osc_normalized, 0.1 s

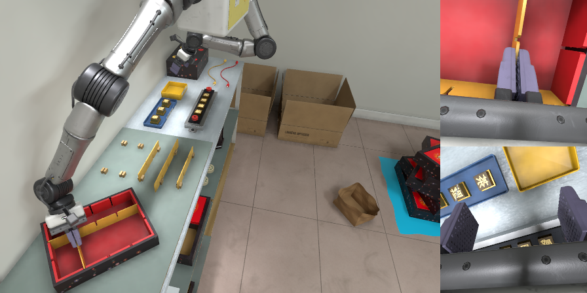R 231 -151 193, 45 1 -89, -9 -99 -5, 94. L 146 753 55, -42 33 -84, 62 79 0, 2. Camera -369 1058 835, 22 -72 -65, -94 -33 5

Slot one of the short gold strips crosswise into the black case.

[0.000, 0.000, 0.000, 0.000, 0.000, 0.000, -1.00, 0.000, 0.000, 0.000, -0.005, 0.001, 0.002, 0.36]
